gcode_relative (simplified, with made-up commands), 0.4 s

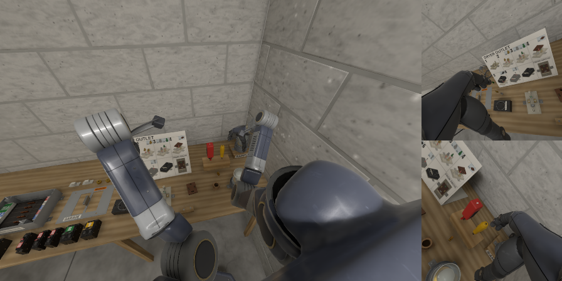R 459 -491 317, 0 0 -100, 100 0 0, 89, tips 15 -5 124, 23 99 125, 7 99 125, -10 40 66, -22 39 59. L 492 -35 470, 0 0 -100, -100 0 0, 96, tips 15 12 123, 21 -106 124, 4 -106 125, -13 -107 122, -28 -104 102. Base. Camera 100 -54 835, 60 -44 -67, -59 -81 0

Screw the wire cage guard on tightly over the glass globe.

T1 G91 G1 X-0.2 Y0.4 Z0.3 A0.0 B0.0 C0.0 S89.3
T2 G91 G1 X-0.2 Y0.5 Z0.1
M100 (base) 38.3 32.7 1.3
